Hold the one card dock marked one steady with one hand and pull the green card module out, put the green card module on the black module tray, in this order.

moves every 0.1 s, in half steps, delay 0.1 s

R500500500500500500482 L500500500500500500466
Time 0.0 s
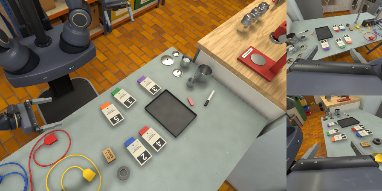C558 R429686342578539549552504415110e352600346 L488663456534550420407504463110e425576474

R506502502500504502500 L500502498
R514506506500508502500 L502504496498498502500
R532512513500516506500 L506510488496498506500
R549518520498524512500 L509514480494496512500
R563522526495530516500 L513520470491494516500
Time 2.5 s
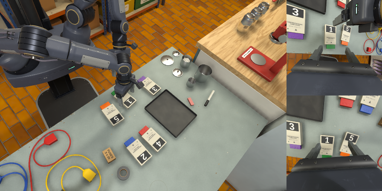C558 R501711376508599490448496415092e422622372 L489703405505584446436462434076e474583472

R527540523519522517500 L485536479524498495500e511504422
R516536515516518513500 L485536483524498493500e505504420
R506526508510512508500e516558511 L484534491524498491500e508510432
R502514502506506504500 L482534495524500491500e512516438
L484534495522500489500e510518438
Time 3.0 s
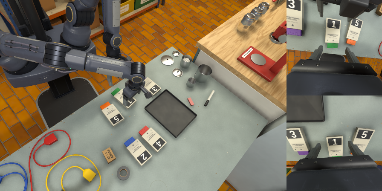C558 R507720381494600504435500424092e433645380 L485713401511594468435482426076e478586453

L486530498518500489500
L490522502514500490500
L494514502510500492500
L494510502508500496500
L496506502
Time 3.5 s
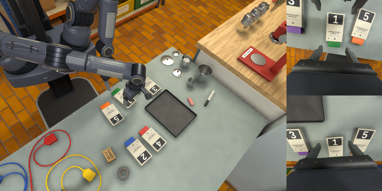C558 R507720381494600505435500424092e433647380 L483719400519596482434499425076e480590440

hold
hold
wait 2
R498500502 L496500500
R496500502
L496500502
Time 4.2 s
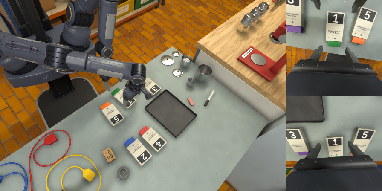C558 R507720381494600505435500424092e433647380 L483720401519597483434500424076e480590439

hold
hold
R498502502 L498504500
R496518502 L500520498500500498500
R496538502 L502538496
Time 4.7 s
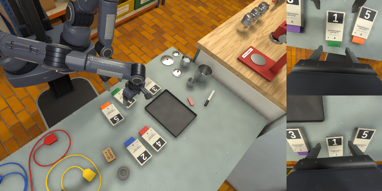C558 R506721381494600505435500424092e433646379 L483720401519597483434500424076e480591438

R496554502 L504550494
R496556502500500498500 L504552494
R496540500 L502540498
R496522500 L500522498
R498508502 L498510500
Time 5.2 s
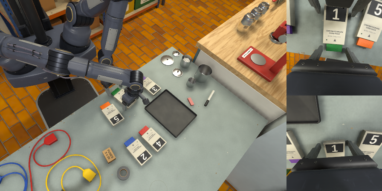C558 R506733381495600505435500424092e434652378 L484732399520597483434500424076e489601429

hold
hold
R500500500
hold
R498500502
